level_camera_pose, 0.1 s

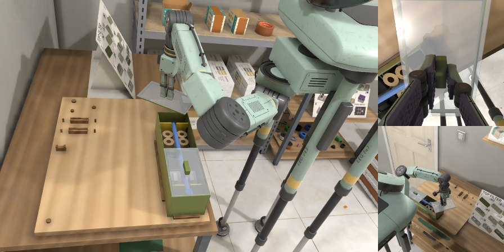R 26 594 888, 0 100 2, 38 -2 93, 13. Base. Camera 779, 10 63 77, 99 -16 0
R507648472500600502538498593013 B500500500

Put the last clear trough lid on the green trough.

R508649468501600502552497585000
